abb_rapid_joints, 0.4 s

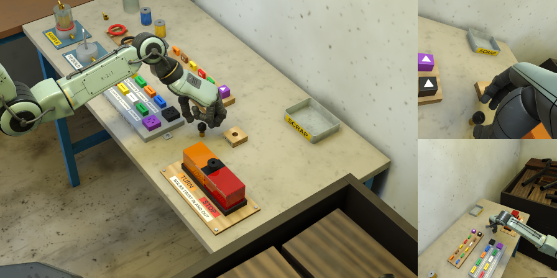R joints 6 12 90 -24 -74 42, 640 -130 64, 0 0 -100, 67 -74 0, 40, tips 20 27 148, 31 86 150, 8 85 150, -13 48 79. Torso joints 732. Base. Camera -86 -1099 1182, 44 56 -70, 79 -61 0
MoveAbsJ [6.4,12.4,90.1,-24.4,-74.4,42.0], vmax, fine, tool0;
g_MoveTo 39.8;
Set_thumb [19.6,26.8,148.3];
Set_index [30.7,86.0,149.7];
Set_middle [8.2,85.3,149.7];
Set_ring [-13.3,48.0,79.3];
Set_torso [731.7];
Set_base [0.0,0.0,0.0];

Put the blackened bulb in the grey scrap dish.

MoveAbsJ [6.4,12.1,86.8,-24.9,-71.1,43.6], vmax, fine, tool0;
g_MoveTo 33.8;
Set_thumb [19.6,28.5,148.3];
Set_index [30.6,83.5,149.7];
Set_middle [8.1,81.5,149.7];
Set_ring [-13.3,48.1,80.3];
Set_base [-0.2,0.0,0.0];
